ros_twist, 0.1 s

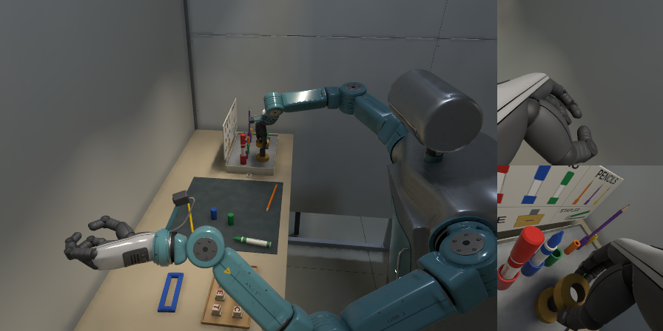R 577 -573 109, -1 1 -100, 35 -94 -1, 48, tips 15 14 124, 21 77 125, 4 78 125. L 816 310 357, 90 -43 6, -43 -90 2, 7, tips 18 -31 106, 18 -63 108, 6 -44 74. Base. Camera 457 770 776, 11 -86 -50, -99 -13 -1

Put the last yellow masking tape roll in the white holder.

right_twist: {linear: {x: -0.004, y: 0.004, z: -0.025}, angular: {x: 0.02, y: 0.03, z: -0.04}}
right_gripper: {position: 0.033}
right_thumb: {thumb_x: 0.000, thumb_y: 0.000, thumb_z: 0.000}
right_index: {index_x: 0.000, index_y: 0.000, index_z: 0.000}
right_middle: {middle_x: 0.000, middle_y: 0.000, middle_z: 0.000}
left_twist: {linear: {x: 0.000, y: 0.000, z: 0.000}, angular: {x: 0.00, y: 0.00, z: 0.00}}
left_gripper: {position: 0.007}
left_thumb: {thumb_x: 0.000, thumb_y: 0.000, thumb_z: 0.000}
left_index: {index_x: 0.000, index_y: 0.000, index_z: 0.000}
left_middle: {middle_x: 0.000, middle_y: 0.000, middle_z: 0.000}
cmd_vel: {linear: {x: 0.000, y: 0.000}, angular: {z: 0.00}}
